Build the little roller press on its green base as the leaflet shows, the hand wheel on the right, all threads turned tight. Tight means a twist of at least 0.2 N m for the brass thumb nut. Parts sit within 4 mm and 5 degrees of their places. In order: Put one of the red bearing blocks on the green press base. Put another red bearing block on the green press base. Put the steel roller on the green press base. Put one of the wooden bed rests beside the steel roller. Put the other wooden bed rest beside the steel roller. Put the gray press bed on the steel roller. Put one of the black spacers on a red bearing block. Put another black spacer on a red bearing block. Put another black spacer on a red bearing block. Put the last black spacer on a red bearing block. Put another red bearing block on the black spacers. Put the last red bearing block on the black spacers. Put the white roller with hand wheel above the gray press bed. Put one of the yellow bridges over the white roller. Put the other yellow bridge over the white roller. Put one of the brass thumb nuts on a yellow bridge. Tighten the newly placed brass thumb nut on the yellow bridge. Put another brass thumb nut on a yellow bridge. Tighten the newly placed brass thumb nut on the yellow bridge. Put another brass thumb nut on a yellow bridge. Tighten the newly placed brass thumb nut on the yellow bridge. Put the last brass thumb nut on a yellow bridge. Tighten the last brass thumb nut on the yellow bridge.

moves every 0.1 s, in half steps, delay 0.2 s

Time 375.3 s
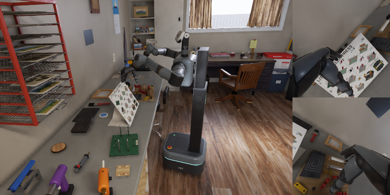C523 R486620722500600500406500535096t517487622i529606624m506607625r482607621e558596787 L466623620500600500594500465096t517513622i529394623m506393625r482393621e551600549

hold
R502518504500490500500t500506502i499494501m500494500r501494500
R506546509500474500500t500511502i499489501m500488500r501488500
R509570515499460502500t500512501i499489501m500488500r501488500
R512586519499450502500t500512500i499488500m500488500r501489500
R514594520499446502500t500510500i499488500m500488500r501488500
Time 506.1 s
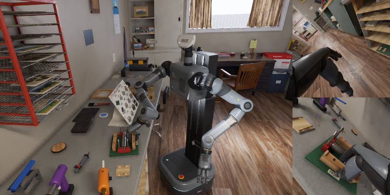C523 R473694513500600503401501490023t517527624i525566624m506566625r486566621e487634605 L583733469500600500533500594096t517513622i529394623m506393625r482393621e662642528

R500434500t500498500i500502500e485470502
R495408504e480462506
R491392511e477458511
R484384523498498499500e472454523
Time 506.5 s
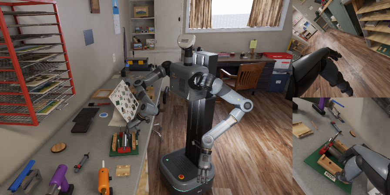C523 R473681514500600503401500489034t517521624i526571625m506572625r485572621e485628605 L583733469500600500533500594096t517513622i529394623m506393625r482393621e662642528

R478382536499498497500e471454536
R473386552499498497500
R470394564498496496500
R467404576498496496500e473458579
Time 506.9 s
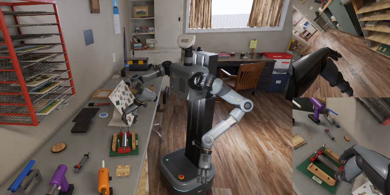C523 R468652523501600501401501488034t517521624i526571625m506572625r485572621e478619613 L583733469500600500533500594096t517513622i529394623m506393625r482393621e662642528

R466412587498496496500e475444590
R467418597499496495500e484452596
R468426602499496495500e495480596
R468436607498496496500
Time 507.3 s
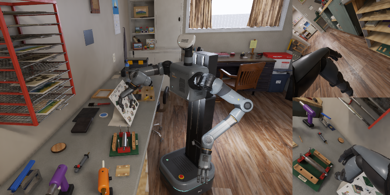C523 R462633542504600498401504484034t517521624i526572625m506572625r485572621e474609632 L583733469500600500533500594096t517513622i529394623m506393625r482393621e662642528

R467444611498496496500
R469452617498498496500
R471458621499498495500
R474464623499498495500
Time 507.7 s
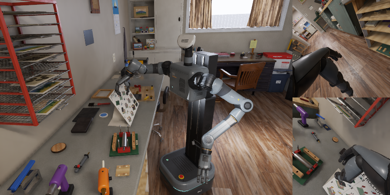C523 R456623564506600495402505482034t517521624i526572625m506572625r485572621e477607656 L583733469500600500533500594096t517513622i529394623m506393625r482393621e662642528

R476470624498498496500
R477476626e584456619
R479480623499500497500e599442610
R485486601e596442584
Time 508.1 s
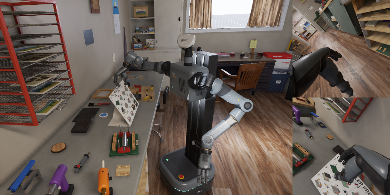C523 R451615595508599493402507480034t517521624i526572625m506572625r485572621e492601682 L583733469500600500533500594096t517513622i529394623m506393625r482393621e662642528

R492492575e571468553
R493494561e537524532
R492496568e515572518
R490498597
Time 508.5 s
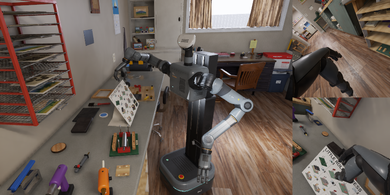C523 R449613611509599493402508479034t517521624i526572625m506572625r485572621e507596695 L583733469500600500533500594096t517513622i529394623m506393625r482393621e662642528

R491500621502502501500
R495506631502504501500
R498512630503506499500
R502518628504506500500e563550520
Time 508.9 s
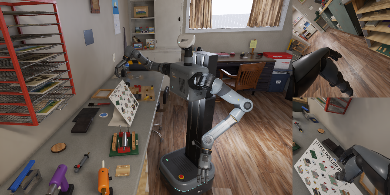C523 R448614637508599493402507481034t517521624i526572625m506572625r485572621e514618699 L583733469500600500533500594096t517513622i529394623m506393625r482393621e662642528

R506522628504506500500e574534524
R512526627504506500500e568540516
R518534624503506502500e573536512
R523542620503508502500e581532510
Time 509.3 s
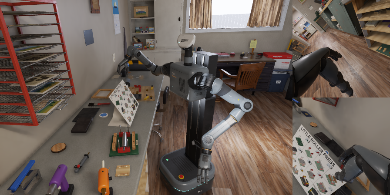C523 R450618661507600494401506484034t517521624i526572625m506572625r485572621e529629703 L583733469500600500533500594096t517513622i529394623m506393625r482393621e662642528

R530548617506508501500e579538501
R537556609505508503500
R543566599503508502500
R550576587503506502500
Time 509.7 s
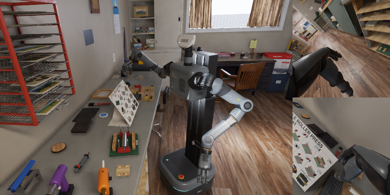C523 R457628687504600496401504490034t517521624i526572625m506572625r485572621e546638702 L583733469500600500533500594096t517513622i529394623m506393625r482393621e662642528

R556584574505506503500
R559594557505508503500
R560602544503508502500
R556608527503506502500
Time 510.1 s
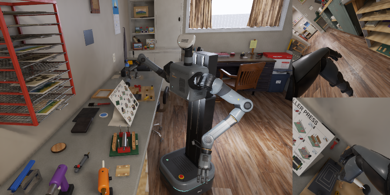C523 R469647703502600498400501495034t517521624i526572625m506572625r485572621e565649695 L583733469500600500533500594096t517513622i529394623m506393625r482393621e662642528

R547612515502504501500
R534602506502504501500
R521590501
R513574498
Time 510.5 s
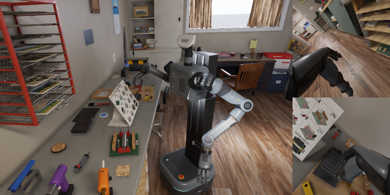C523 R479670708500600500400500499034t517521624i526572625m506572625r485572621e580656681 L583733469500600500533500594096t517513622i529394623m506393625r482393621e662642528

R507556497
R503530499
R500508500
hold
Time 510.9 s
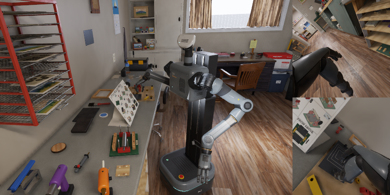C523 R481683708500600500400500499034t517521624i526572625m506572625r485572621e584659675 L583733469500600500533500594096t517513622i529394623m506393625r482393621e662642528

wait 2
R500502500
R499524502500502500500
R498546503
R499548502
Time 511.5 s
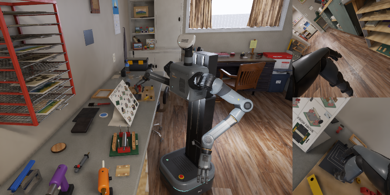C523 R481685708500600500400500500034t517521624i526572625m506572625r485572621e584659675 L583733469500600500533500594096t517513622i529394623m506393625r482393621e662642528

R498538499
R500522500
hold
hold
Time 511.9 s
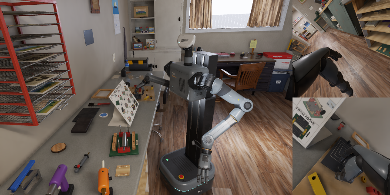C523 R480693708500600500400500500034t517521624i526572625m506572625r485572621e583661672 L583733469500600500533500594096t517513622i529394623m506393625r482393621e662642528

hold
R500500500500502500500t500506500i500496500m500494500r500495500
hold
Rt500506500i500495500m500494500r500494500
Rt500505500i500495500m500494500r501494500
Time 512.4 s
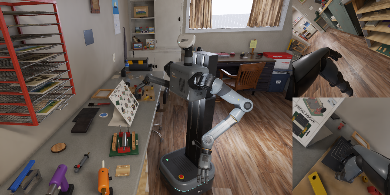C523 R480693708500600500400500501029t517524624i526570625m506569625r485570621e584661672 L583733469500600500533500594096t517513622i529394623m506393625r482393621e662642528

R500500500500498500500t500504500i500495500m500494500r501494500
Rt500504500i500495500m500494500r501494500
Rt500505500i500495500m500494500r501494500
Rt500499500i500495500m500494500r501494500
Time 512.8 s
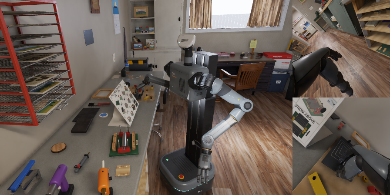C523 R480693708500600500400500500015t517530624i525563625m506561625r486562621e584661672 L583733469500600500533500594096t517513622i529394623m506393625r482393621e662642528

Ri500495500m500499499r501494500
Ri500495500r501494500
Ri499495500
Rt500509498i500497499m500497499
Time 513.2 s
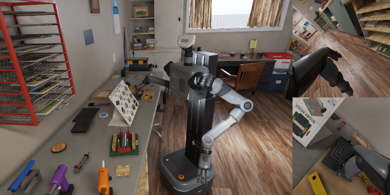C523 R480693708500600500400500500013t517529624i524558625m506559625r487554622e584661672 L583733469500600500533500594096t517513622i529394623m506393625r482393621e662642528

Rt501519494i499493496m500494498
Rt502518495
Rt502518494i499491496m500493497
Rt503520493i499490496m500492497
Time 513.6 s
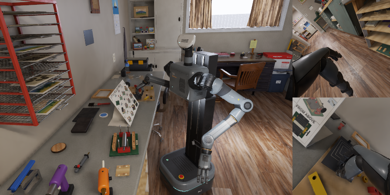C523 R480693708500600500400500500009t516531623i524556624m506558624r487552621e584661672 L583733469500600500533500594096t517513622i529394623m506393625r482393621e662642528

Rt503522493i499489496m500491497
hold
Rm500491496
R500498500t503521492
R502490501501500503500
R502480501500500507500
R503472499501500510500
